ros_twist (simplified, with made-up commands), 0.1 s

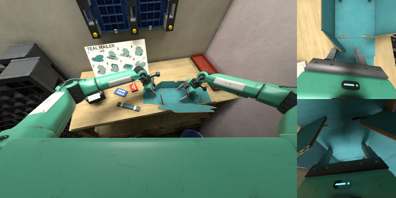R 569 -244 30, -1 50 -86, -100 -2 0, 96. L 593 -54 43, 2 -50 -87, -99 13 -10, 55. Base. Head 0 57. Camera 122 0 657, 54 0 -84, 0 -100 0

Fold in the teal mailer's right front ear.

right_twist: {linear: {x: 0.000, y: 0.000, z: 0.000}, angular: {x: 0.00, y: 0.00, z: 0.00}}
right_gripper: {position: 0.096}
left_twist: {linear: {x: -0.023, y: -0.146, z: 0.007}, angular: {x: 0.01, y: -0.03, z: 0.03}}
left_gripper: {position: 0.049}
cmd_vel: {linear: {x: 0.000, y: 0.000}, angular: {z: 0.00}}
head: {pan: 0.00, tilt: 0.00}
